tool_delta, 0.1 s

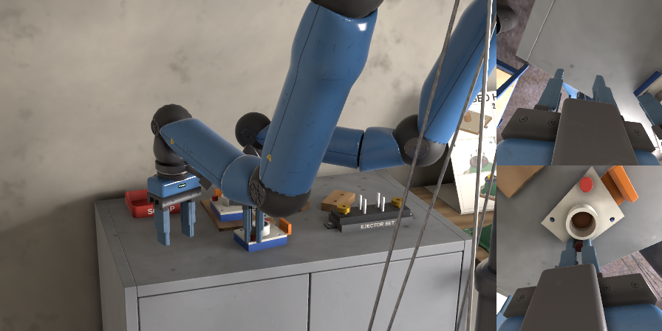R 13 705 1529, 0 100 0, 100 0 -9, 13. L -141 668 1454, 0 100 0, 74 0 68, 49. Base. Camera 1639, 0 34 94, 100 0 0

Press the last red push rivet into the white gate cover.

R500500495500500500487 L500500499 B500500500
